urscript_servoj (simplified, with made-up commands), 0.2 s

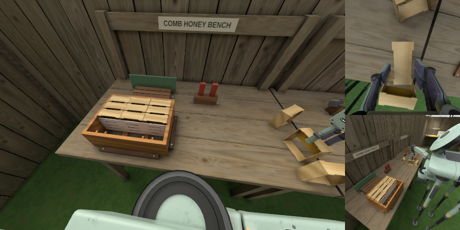R joints 95 102 -82 70 -81 101 -35, 538 -527 118, 0 0 -100, 20 -98 0, 59. Torso joints 612. Base. Head 8 49. Camera 233 11 519, 65 9 -75, 14 -99 0
servoj([1.6576, 1.7762, -1.4359, 1.2144, -1.4223, 1.7701, -0.6191])
rq_move(130)
set_torso([0.612])
set_base([0.000, 0.000, 0.0000])
set_head([0.1421, 0.8503])

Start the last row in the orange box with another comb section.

servoj([1.6672, 1.7537, -1.4493, 1.2388, -1.4359, 1.7457, -0.6098])
rq_move(179)
